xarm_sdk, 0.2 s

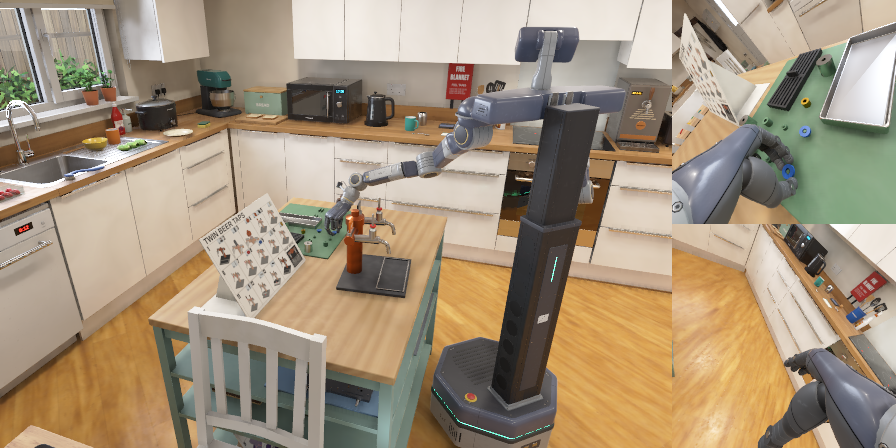R 330 -405 255, 0 0 -100, 100 0 0, 96, tips 15 -12 123, 21 106 124, 4 106 125, -13 107 122, -28 104 102. L 475 569 25, 0 0 -100, 22 -97 0, 17, tips 16 -28 124, 24 -61 125, 6 -60 126, -10 -40 66, -21 -39 59. Base. Camera -1194 1183 877, 85 -32 -42, -35 -94 0
right.set_servo_cartesian([330.2, -404.9, 255.4, -179.9, -0.1, 90.0])
right.set_gripper_position(850)
right.move_thumb(15.0, -12.0, 123.1)
right.move_index(21.1, 105.6, 124.2)
right.move_middle(4.0, 106.3, 125.3)
right.move_ring(-12.5, 106.7, 121.6)
right.move_little(-28.1, 104.4, 102.2)
left.set_servo_cartesian([474.8, 569.2, 25.1, 180.0, -0.1, 12.9])
left.set_gripper_position(154)
left.move_thumb(15.6, -28.2, 124.2)
left.move_index(24.0, -61.2, 125.5)
left.move_middle(5.8, -60.0, 125.5)
left.move_ring(-9.9, -40.3, 65.8)
left.move_little(-21.0, -39.5, 59.2)
base.move(0.0, 0.0, 0.0)

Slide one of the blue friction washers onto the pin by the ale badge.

right.set_servo_cartesian([330.2, -404.8, 255.4, -179.9, -0.1, 90.0])
left.set_servo_cartesian([474.8, 569.3, 25.0, 180.0, -0.1, 12.9])
left.set_gripper_position(95)
left.move_thumb(14.6, -29.5, 124.2)
left.move_index(24.0, -56.2, 125.5)
left.move_middle(6.8, -57.6, 125.6)
left.move_ring(-9.9, -40.2, 65.8)
left.move_little(-20.9, -39.6, 58.8)
base.move(0.1, -0.2, 0.0)
